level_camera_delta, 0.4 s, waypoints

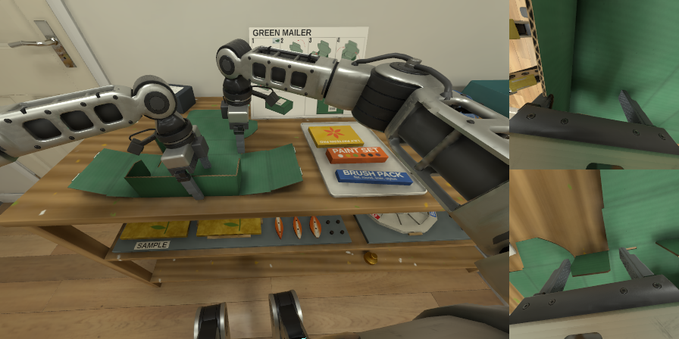R -40 302 425, 0 100 9, 2 9 -100, 88. L -133 327 285, 17 98 -2, -2 2 100, 96. Base. Head -8 46. Camera 1144, 0 72 70, 100 0 0

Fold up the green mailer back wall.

R500468463493499500488 L500513500494500500501 B500500500
